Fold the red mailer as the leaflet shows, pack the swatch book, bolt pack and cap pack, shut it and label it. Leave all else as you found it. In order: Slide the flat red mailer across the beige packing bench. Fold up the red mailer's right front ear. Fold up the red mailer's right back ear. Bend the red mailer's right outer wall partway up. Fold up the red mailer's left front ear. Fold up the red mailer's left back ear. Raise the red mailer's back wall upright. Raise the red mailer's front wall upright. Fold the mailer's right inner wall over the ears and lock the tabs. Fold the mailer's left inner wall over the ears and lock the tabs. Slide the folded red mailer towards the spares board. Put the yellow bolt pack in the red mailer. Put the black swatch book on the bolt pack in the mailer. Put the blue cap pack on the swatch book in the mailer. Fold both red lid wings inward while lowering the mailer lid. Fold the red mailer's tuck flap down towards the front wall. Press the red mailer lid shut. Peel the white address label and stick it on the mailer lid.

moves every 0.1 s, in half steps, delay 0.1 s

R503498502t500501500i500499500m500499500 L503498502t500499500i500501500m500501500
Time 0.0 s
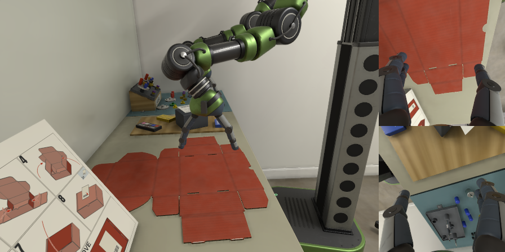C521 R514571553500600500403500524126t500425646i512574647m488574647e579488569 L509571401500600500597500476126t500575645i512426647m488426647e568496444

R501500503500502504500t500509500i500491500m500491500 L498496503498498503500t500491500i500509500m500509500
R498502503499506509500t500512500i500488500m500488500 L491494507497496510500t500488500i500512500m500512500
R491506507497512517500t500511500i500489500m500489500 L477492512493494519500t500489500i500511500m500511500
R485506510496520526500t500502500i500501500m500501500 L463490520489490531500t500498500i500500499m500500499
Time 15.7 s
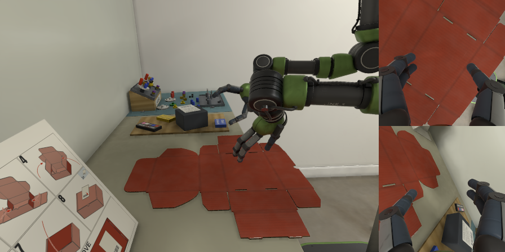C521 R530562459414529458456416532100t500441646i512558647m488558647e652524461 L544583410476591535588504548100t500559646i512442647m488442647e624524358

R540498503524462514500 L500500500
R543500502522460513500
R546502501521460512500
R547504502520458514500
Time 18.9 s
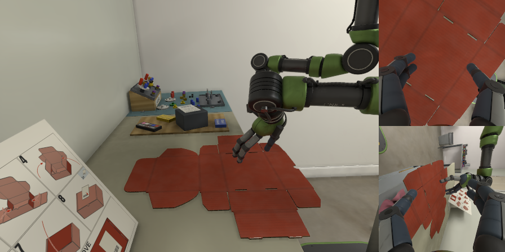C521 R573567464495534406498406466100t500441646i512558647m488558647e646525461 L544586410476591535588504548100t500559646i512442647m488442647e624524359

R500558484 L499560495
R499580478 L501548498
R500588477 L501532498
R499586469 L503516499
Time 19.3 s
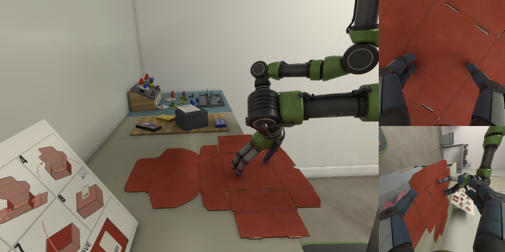C521 R572578461496533406498406467100t500441646i512558647m488558647e645525461 L543594410476591535588504548100t500560646i512442647m488442646e622524359

R500578461 L503510499
R500552442 Lt500499500
R501520428
R500476437
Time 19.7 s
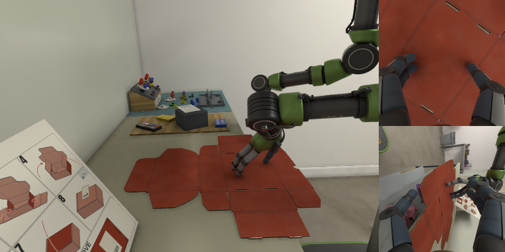C521 R572588454496533406498406467100t500441646i512558647m488558647e645525462 L543594410476591535588504548101t500560646i512442647m488442646e622524359

R500442456 Lt500499500m500499501
R500422465
R501420459
R501434440t500501500
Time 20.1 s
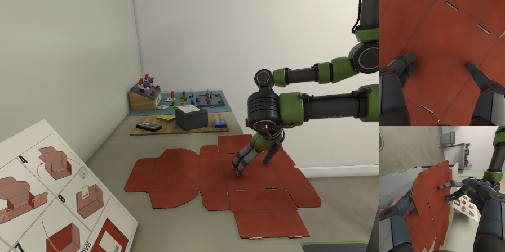C521 R572578445495534406498406466101t500439645i512558647m488558647e653524460 L543594410476591535588505548100t500560645i512442647m488442647e622524359

R500450426t500502500 Lt500499500
R502476415
R501500412t500503501
R500530418t500503501
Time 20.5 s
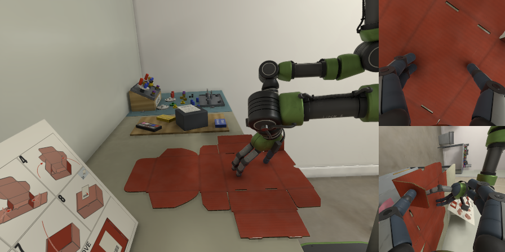C521 R572572434495535406498406466101t500439645i512558647m488558647e657524461 L543594410476591535588505548100t500560645i512442647m488442647e622524359

R501550428 Lt500498501
R500554449t500502500
R499544469
R493512489500504500500
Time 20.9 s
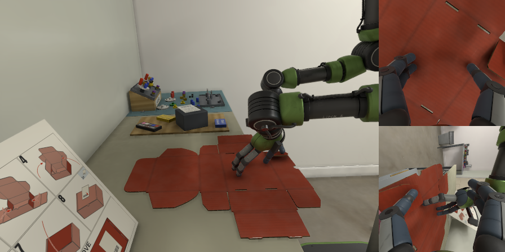C521 R572580422495534406498406466098t500443646i512558647m488558647e657524464 L543594410476591535588505548100t500559645i512442647m488442647e622524359

R483478501500506500500t500499500
R465444512500510500500 L503508499500500507500
R449428523500514500500t500498500 L505506499500500516500
R433438539500516500500t500498500 L507506500500500523500m500499500
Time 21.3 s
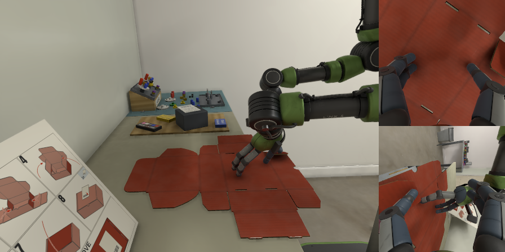C521 R568576423492534406497406466098t500443646i512558647m488558647e657524464 L543594410475590535588506548100t500559645i512442647m488442647e622524359

R419458554500518500500 L509504501499500525500
R411480564500516500500 L509504501498500527500
R406492568500516500500 L507504500497500524500
R405498569500516500500 L505506499498500520500t500498501
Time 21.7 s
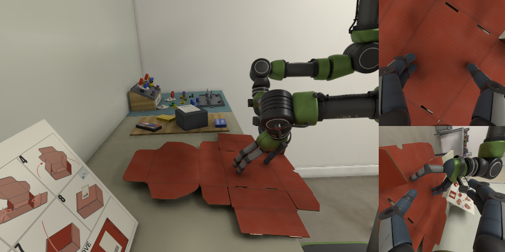C521 R553569433482534408493406467100t500441646i512558647m488558647e646525464 L544593410462585536586518548101t500559645i512442647m488441647e631525357

R405502569500516500500
R405502569502516501500
R408502569502516501500 Lm500500499
R406504568502516501500
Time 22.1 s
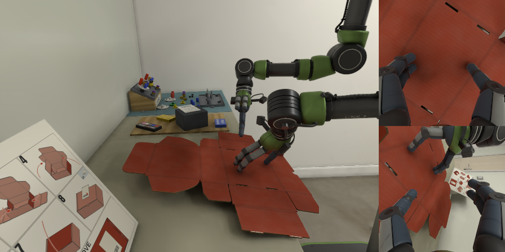C521 R537569445474534410490406468100t500441646i512558647m488558647e632525467 L544593410459584537585521548101t500559645i512442647m488441647e633525356

R406510565500516500500
R405522558500518500500
R407536552500518500500
R408550541502518501500 Lt500497501m500501501
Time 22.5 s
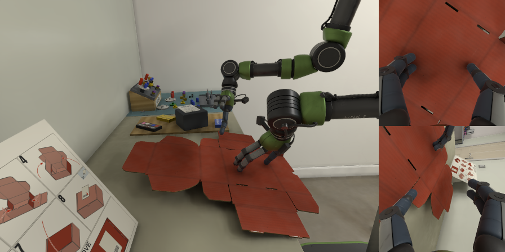C521 R520573456465533412487406469100t500441646i512558647m488558647e618522472 L544593410459584537585521548101t500560645i512442647m488441646e633525356

R416556527502516501500
R440546488
R470524449
R496488437
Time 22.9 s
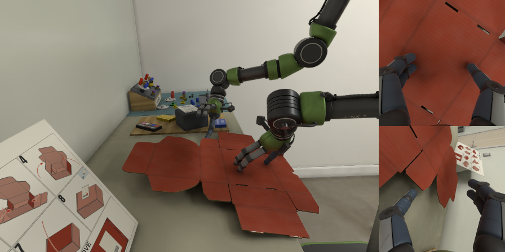C521 R509581456459533415486406470100t500441646i512558647m488558647e608519475 L544593410459584536585521548101t500559646i512442647m488441646e633525356

R509454445
R516430454 Lm500501501
R516420454
R515428439 Lm500502501
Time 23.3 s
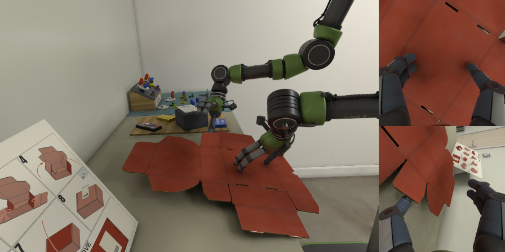C521 R510571447459534416485406469101t500440646i512558647m488558647e614521471 L544593410459584536585521548101t500559646i512442647m488441647e633525356

R510444424
R505470413498500499500t500502500
R500496407t500503500 L500510500m500502500
R495528414
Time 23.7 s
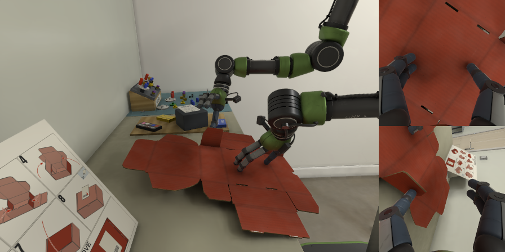C521 R511565436459534416485406469101t500440645i512558647m488558647e617522468 L544593410459584536585521548101t500559646i512442647m488441647e633525356

R492548423
R489554447
R492546467
R495530485 L500510500496500495500m500503500
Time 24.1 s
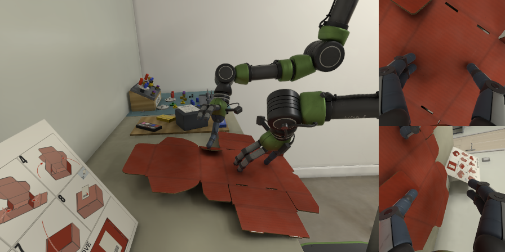C521 R510573424459534415485406470098t500442645i512558647m488558647e615522465 L544593410459584537585520548101t500559646i512442647m488442647e633525356

L497512501495500488500
Rt500499500 L496514500497500482500t500497500m500502500
L496514500498498480500
L496516500498498480500m500501501
